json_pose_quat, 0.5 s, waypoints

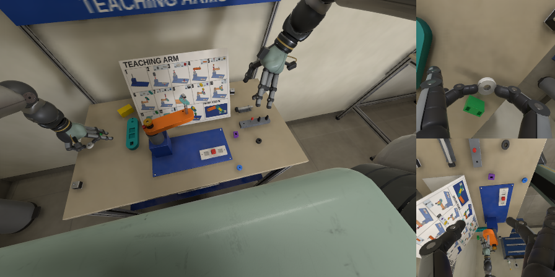R 514 -267 1114, 1 41 -91, -100 1 0, 75, tips 0 -47 145, 23 103 129, 0 46 147, -23 100 132. L 552 449 883, 1 1 -100, -44 90 0, 26, tips 0 24 129, 23 -87 142, 0 -20 130, -23 -78 145. Base. Camera 121 -14 1485, 49 -11 -86, -22 -98 0
{"right": {"position": [0.514, -0.267, 1.114], "rotation": [0.148, -0.690, 0.693, 0.145], "gripper": 0.075, "thumb": [0.000, -0.047, 0.145], "index": [0.023, 0.103, 0.129], "middle": [0.000, 0.046, 0.147], "ring": [-0.023, 0.100, 0.132]}, "left": {"position": [0.552, 0.449, 0.883], "rotation": [0.006, -0.224, 0.975, 0.002], "gripper": 0.026, "thumb": [0.000, 0.024, 0.129], "index": [0.023, -0.087, 0.142], "middle": [0.000, -0.020, 0.130], "ring": [-0.023, -0.078, 0.145]}, "base": [0.000, 0.000, 0.000]}

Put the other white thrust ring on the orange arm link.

{"right": {"position": [0.514, -0.268, 1.114], "gripper": 0.076, "thumb": [0.000, -0.048, 0.145], "index": [0.023, 0.103, 0.128], "middle": [0.000, 0.045, 0.147], "ring": [-0.023, 0.104, 0.128]}, "left": {"position": [0.543, 0.312, 1.032], "rotation": [0.007, 0.002, 1.000, 0.008], "gripper": 0.011, "thumb": [0.000, 0.019, 0.126], "index": [0.023, -0.089, 0.140], "middle": [0.000, -0.013, 0.127]}, "base": [0.000, 0.000, 0.001]}
